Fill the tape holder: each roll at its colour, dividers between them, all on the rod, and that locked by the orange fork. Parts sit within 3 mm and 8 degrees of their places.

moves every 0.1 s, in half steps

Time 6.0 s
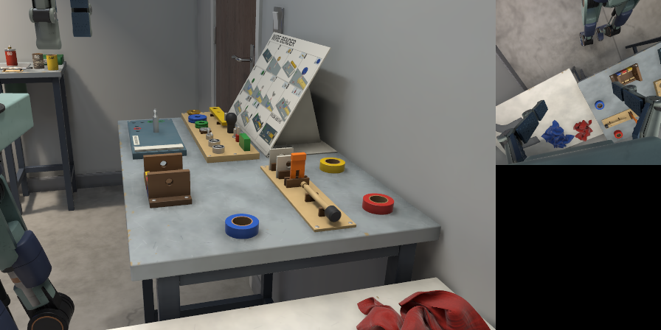C520 R449515411499600500492500600138e382431466

hold
B501498500
B502493500
B505487500
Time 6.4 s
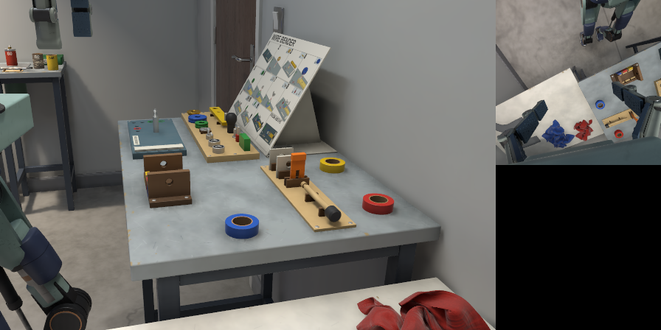C520 R449515410499600500492500600138e382431465

B507480500
B509474500
B511470500
B512467500
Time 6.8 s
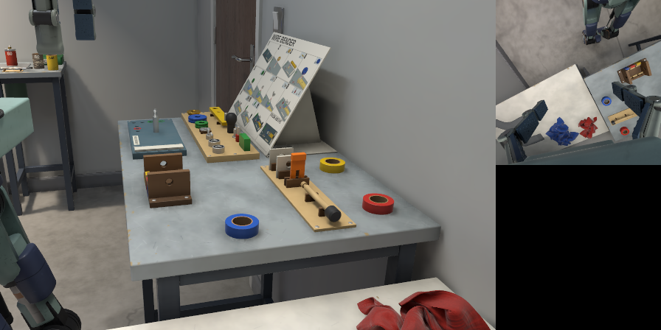C520 R454515398499600500492500600138e387431455

B512466500
B512466500
B512468499
B511471499
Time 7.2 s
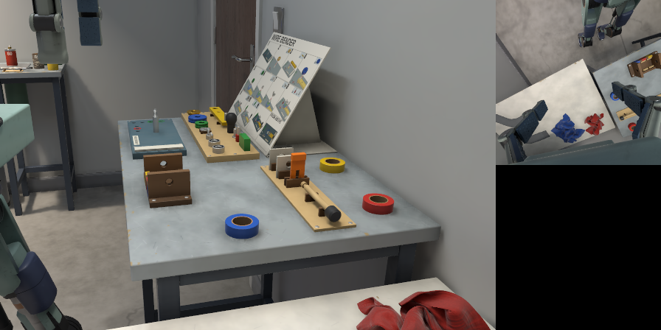C520 R461515384499600500492500600138e393431441

B510474500
B508479500
B505485500
B503492500
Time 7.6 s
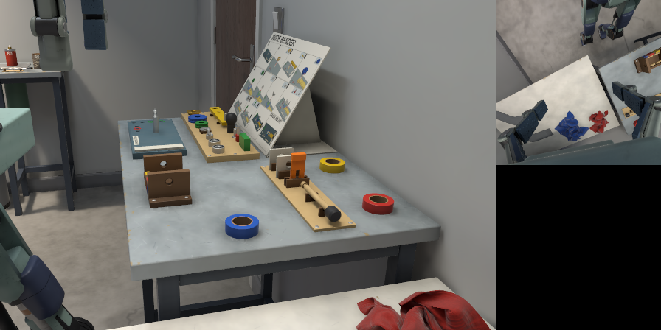C520 R464515376499600500492499600138e397431431

hold
hold
hold
hold
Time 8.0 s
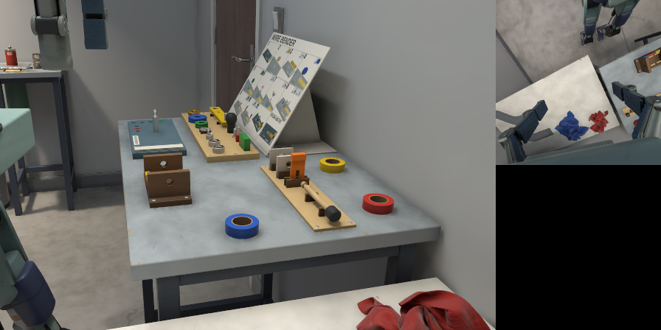C520 R464515376499600500492500600138e398431431

hold
hold
R507510509500506504486
R516524519501512509472
R528542534501518515500
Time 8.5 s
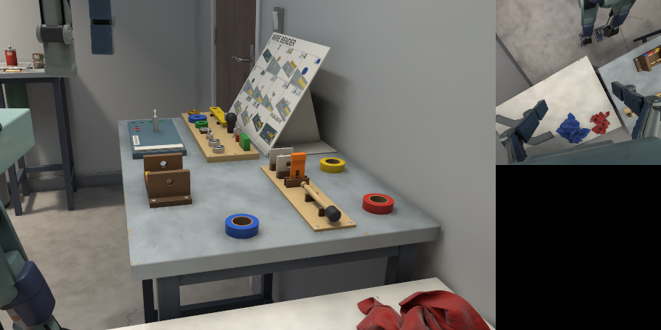C520 R465517377497600501495499600136e400431430

R535552543500526522463
R540556547502528524500
R541558550502528522500
R538560551504530523500
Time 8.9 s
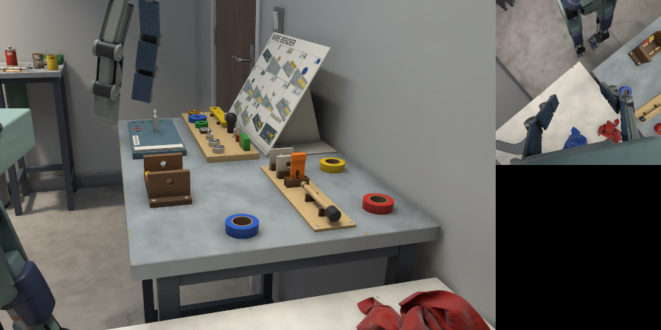C520 R473528386482598503514500599096e413436425

R538560551507530522500
R541560550507530522500
R539558549509530521500
R538558551512530519500
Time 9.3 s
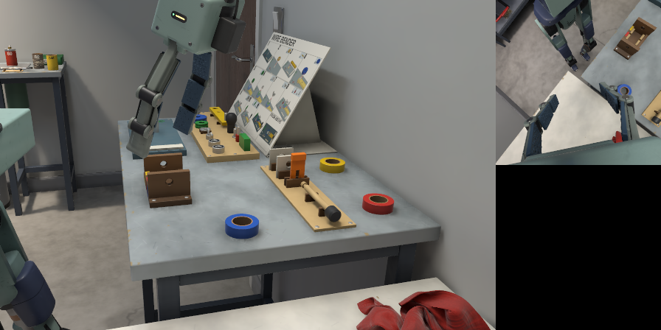C520 R482542399465593514539500592096e430445420

R539558549512528519500
R539558549512528519500
R541558550513530518500
R541560550514530518500
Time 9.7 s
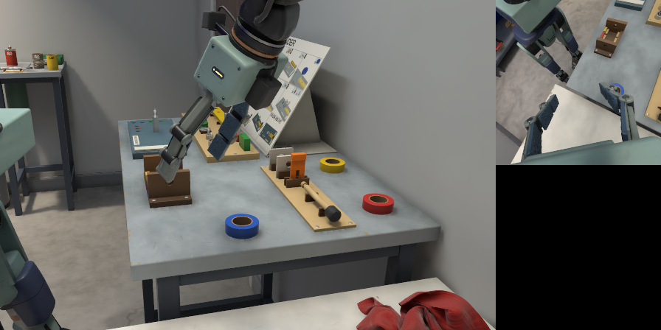C520 R490555410456585530557501582096e445459416

R539560549515530516500
R539560549516530515500
R536554546517528513500
R535554543517528513500
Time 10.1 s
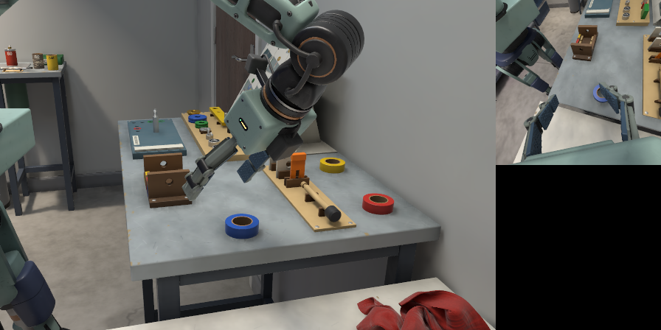C520 R499567420455575549574501568096e456475412

R535556543518528513500
R532558540519528512500
R528556534518528509500
R521546523514522508500
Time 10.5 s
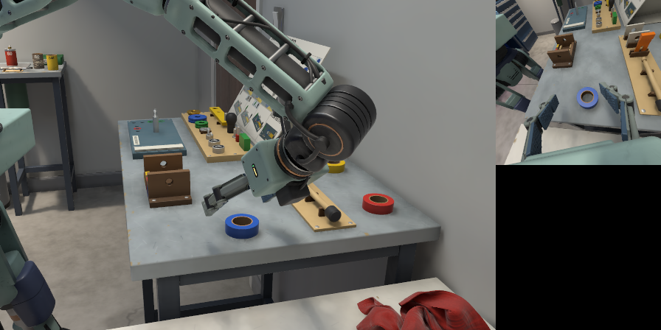C520 R505579429459563567586501551096e462490408

R514534514509516504500
R506518507506508500500
hold
hold
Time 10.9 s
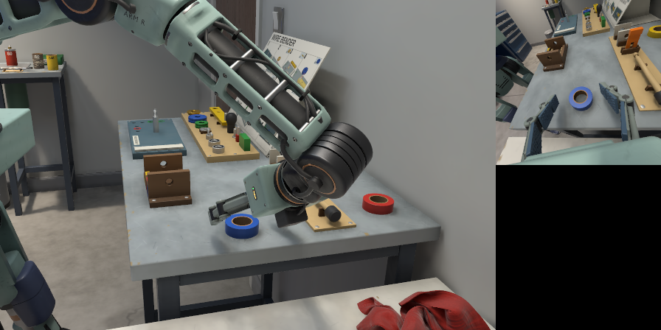C520 R507584431463558573589500545096e463496405

hold
R500512500
R500524500
R502526501
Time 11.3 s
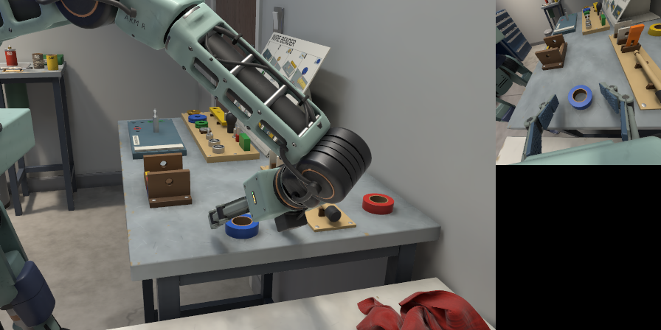C520 R507586431463558573589500545096e463498405

R502520501498500499480
R499512502
R500506500
hold
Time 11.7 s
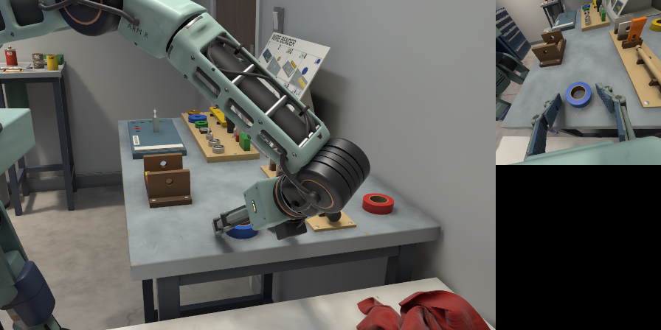C520 R507589431463559572589500545076e464499406

hold
R500498500500502500476
hold
R500500500
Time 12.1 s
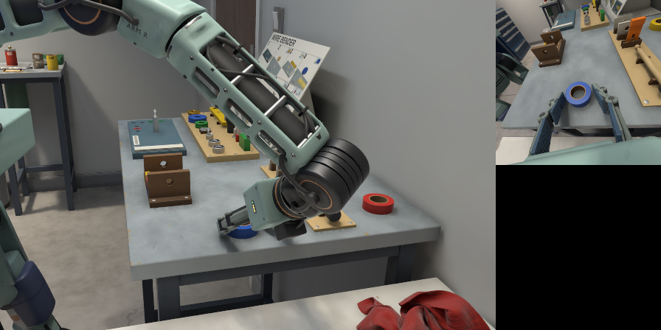C520 R507589431464559572590500545058e464499405

hold
R500500500
R500488500
R500474500498500499500
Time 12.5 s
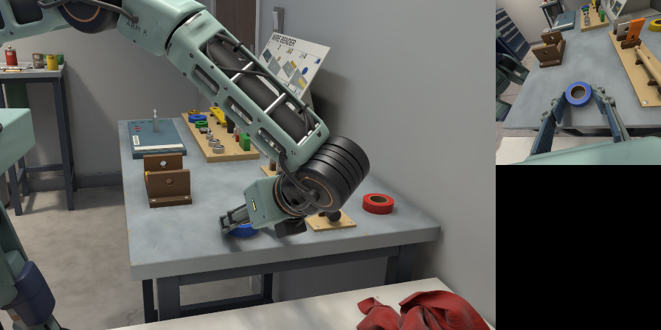C520 R507589431464559572590500544057e463498405

R500458500488500493500
R500448500478502490500
R499440502471504487500
R497440501467504485500
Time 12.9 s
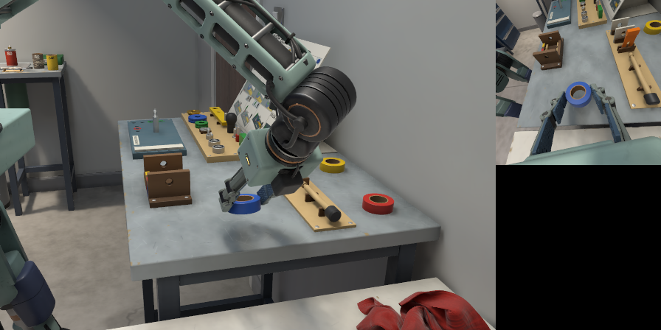C520 R507577431471573562591500542057e458480410

R491446507467502485500
R483456517466502487500
R476468525464504487500
R471476532464504487500
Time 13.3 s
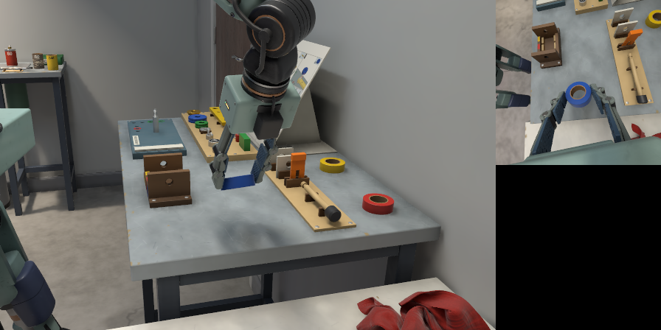C520 R503568435482589541592500540057e447458423

R466482534466504487500
R464486538466504487500
R463490542466504487500
R460492545466504487500
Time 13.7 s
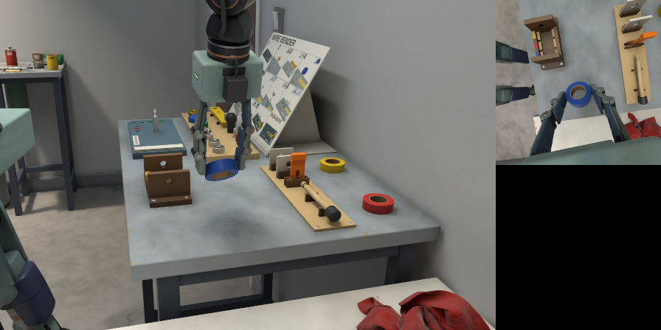C520 R495565444493598518593500537057e433443438

R457494546466504489500
R457496546466504489500
R454500547464504488500
R454500549466504489500
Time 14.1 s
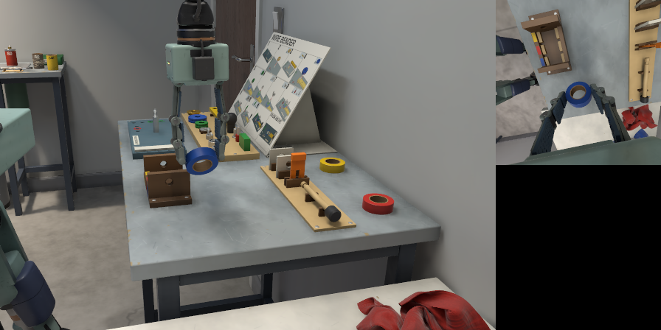C520 R485565453503600491594500535057e419436450

R454500549466504489500
R454502547466504489500
R456504548466506489500
R456504548465506491500
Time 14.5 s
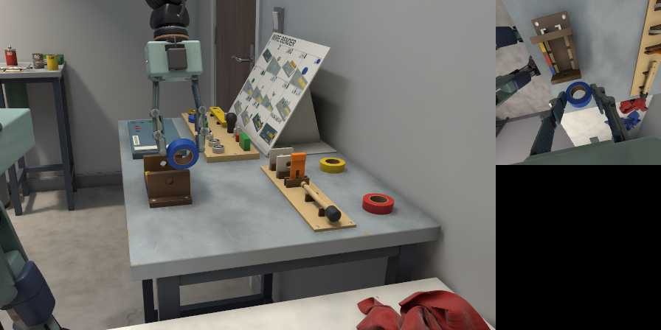C520 R476565462510595469595500532057e412435461

R459506546465504491500
R461508541466504489500
R472510528473504492500
R483510517482504495500
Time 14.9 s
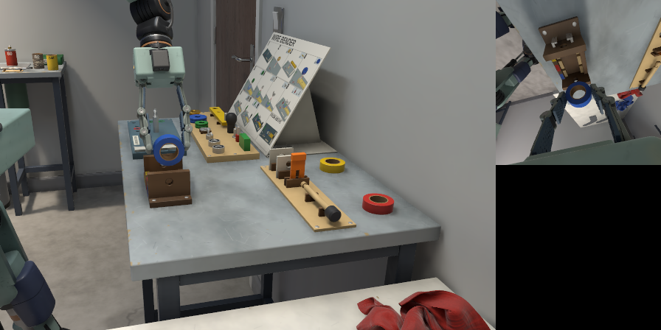C520 R468567471517582446596500530057e411440475

R493508506493502497500
hold
hold
hold
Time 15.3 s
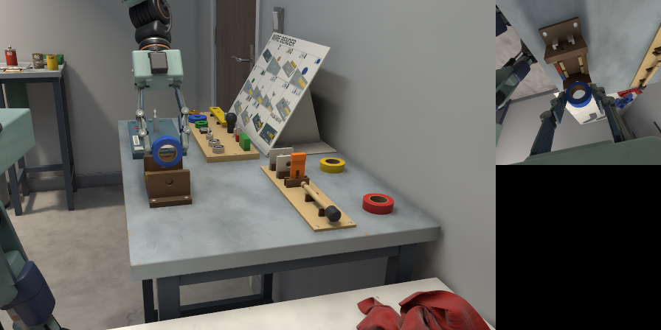C520 R468568471517581444596500529057e412441478

R500518500
R500536500
R501550503500502500500e530526528
R501554503e532530529
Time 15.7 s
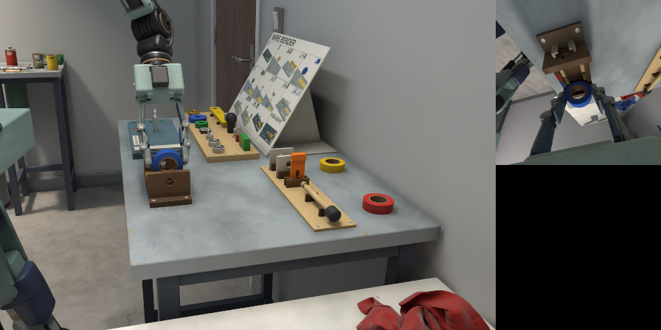C520 R468574471517581444596500528057e416444482

R502542501500500500500
R500526500
hold
R500502500500500500513
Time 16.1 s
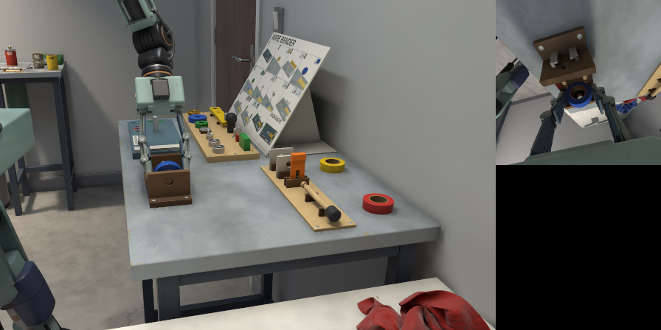C520 R468581471517581444596500528057e419448486

hold
hold
hold
hold
hold
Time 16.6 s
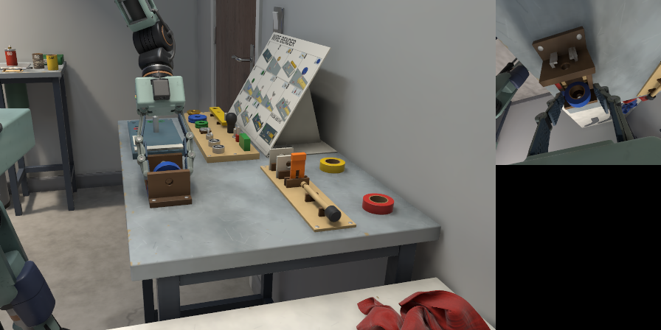C520 R468581471517581444596500528070e419448486

R500484500
R500466500500500500510
R500452500500494500500
R504452501500488500500
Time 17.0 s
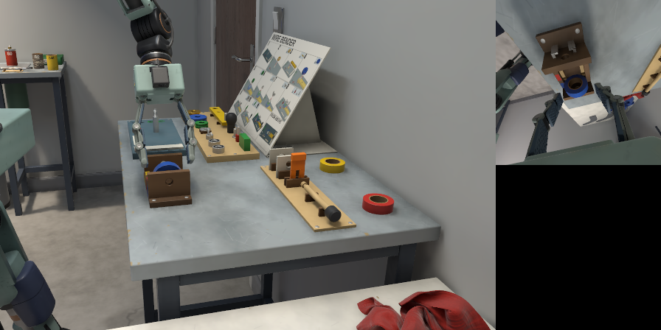C520 R468573472518581444595500531080e416444482

R524462511498480499500
R548474520498474499500
R573484532498468499500
R588488538498464499500
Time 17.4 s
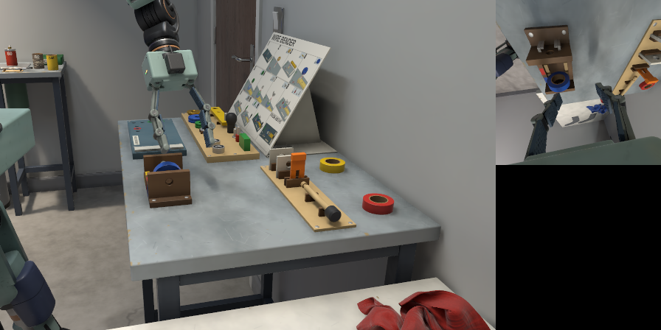C520 R477568476528581448588500547080e414442480

R593494542498464499500
R594496544499464497500
R598498546499462497500
R599498544499462497500
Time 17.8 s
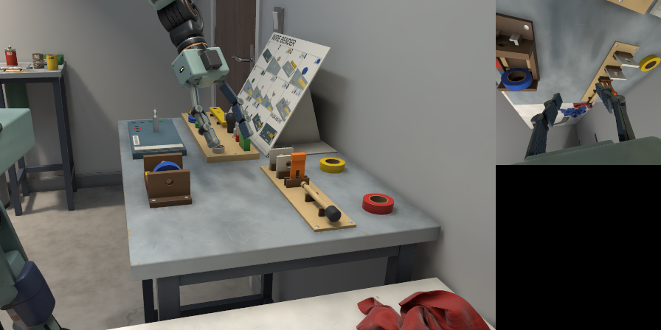C520 R500567487542580457570501571080e420446482

R599500544499464497500
R598500546500464496500
R598500546500462496500
R598500546501462498500
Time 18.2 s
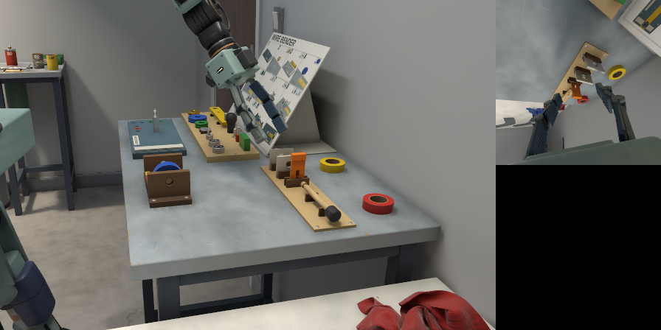C520 R521567496553579469549501587080e427451484

R596504545501462498500
R593508542501462496500e547528490
R581512539501464496500e543528488
R573516534501466496500e540530490
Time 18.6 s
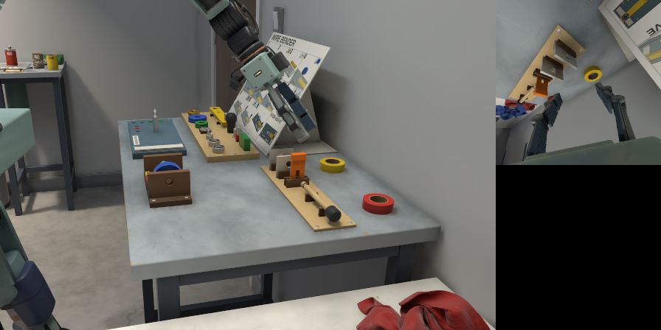C520 R540569505560578484524501597080e437458482

R563524530501466496500e538530491
R558534528501466498500
R550546525501466498500
R541554522501466496500
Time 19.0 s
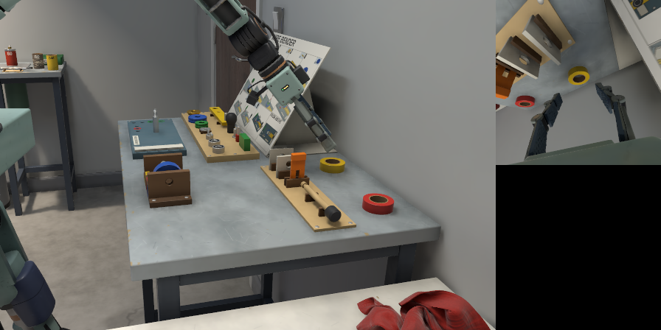C520 R551577511563578500500501600080e446465480

R523552513501472496500
R509540505501482498500
R501524503500490500500
hold
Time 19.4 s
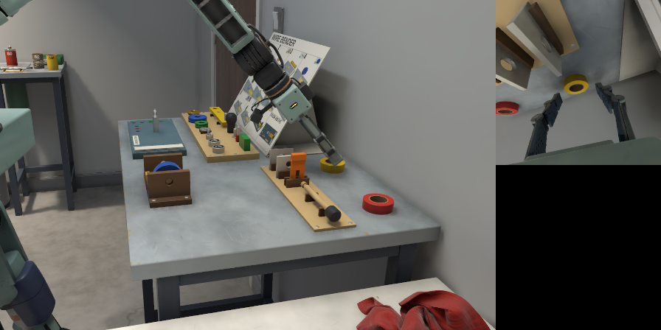C520 R553585513563577507488501599080e449471482

hold
hold
R501510498
R499520497
R499522497
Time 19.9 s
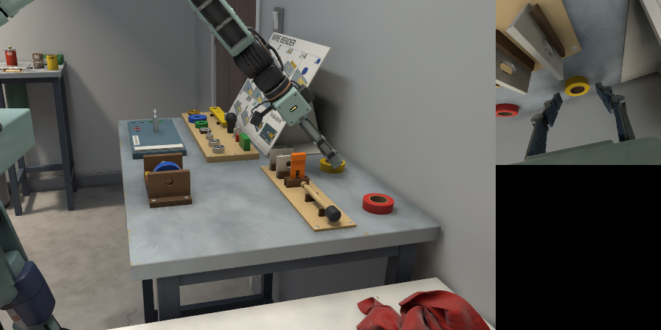C520 R553587512563577508488500599080e449472483

R499518497500500500490
R501512498
hold
R500502500
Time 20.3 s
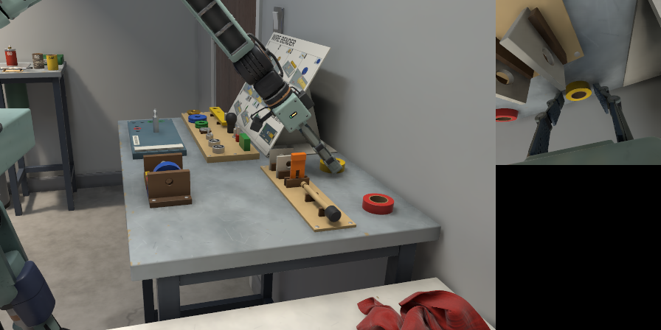C520 R553589512563577508488500599070e449474485

R500500500500502500482
R500500500
hold
hold
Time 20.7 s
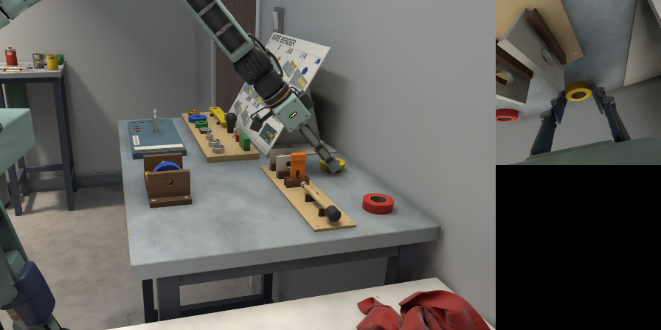C520 R553589512563577507489500599057e449474486

R500498500
R500488500
R500474500499502502500
R501458498499508508500
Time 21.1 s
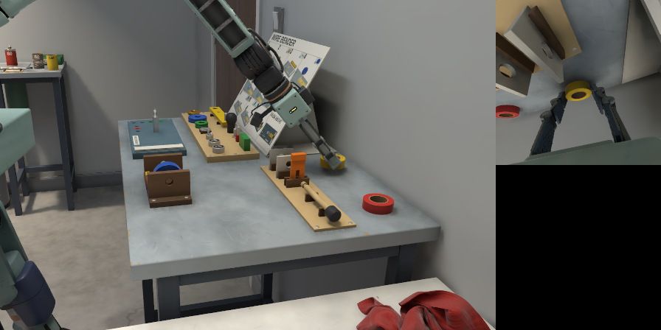C520 R553587512563577506489501599057e450472483

R501448498500516517500
R495442496499520525500
R489444496500522528500
R477454493503524527500
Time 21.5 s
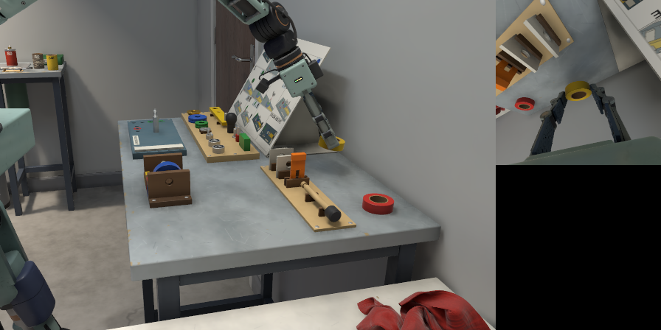C520 R552574511548588497505501600057e455470469

R466468489505524527500
R457478484505524527500
R451482482505524527500
R448488480506524528500
